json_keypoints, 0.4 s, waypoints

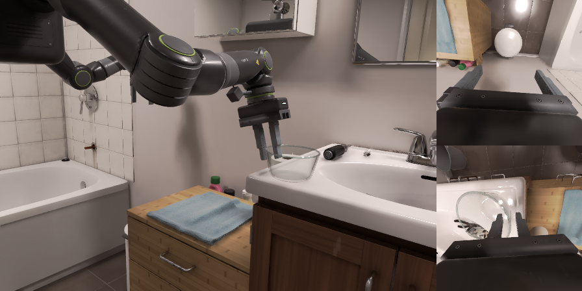R 399 -561 306, 0 -28 -96, 0 96 -28, 26. L 641 234 363, 0 0 -100, 0 100 0, 110. Camera -243 -932 479, 75 62 -21, 64 -77 3
{"right": {"points": [398.7, -527.7, 421.0, 398.7, -583.1, 312.1, 398.5, -538.9, 299.3]}, "left": {"points": [641.0, 233.5, 483.2, 640.8, 298.8, 363.4, 640.8, 168.8, 363.1]}}

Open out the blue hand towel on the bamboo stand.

{"right": {"points": [411.3, -499.2, 461.1, 410.2, -554.7, 352.3, 414.0, -510.7, 339.5]}, "left": {"points": [640.7, 233.7, 483.4, 640.6, 298.9, 363.4, 640.6, 168.9, 363.3]}}
